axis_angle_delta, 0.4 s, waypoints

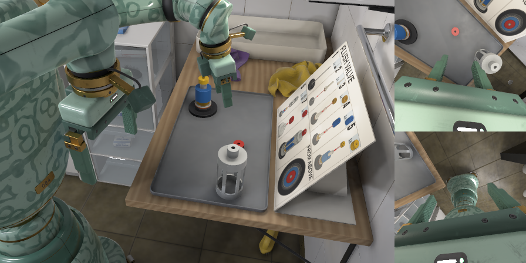R 409 -45 1123, 0 0 -100, 0 -100 0, 110. L 483 307 1021, 15 12 -98, 60 -80 0, 52. Base. Camera 683 -359 1503, -28 70 -65, 93 38 0

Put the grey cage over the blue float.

right position: 0.0 0.0 0.0
left position: 6.2 -9.9 -4.0; rotation: 0.34 -0.72 -0.61 3.9
base: 0.0 0.0 0.0
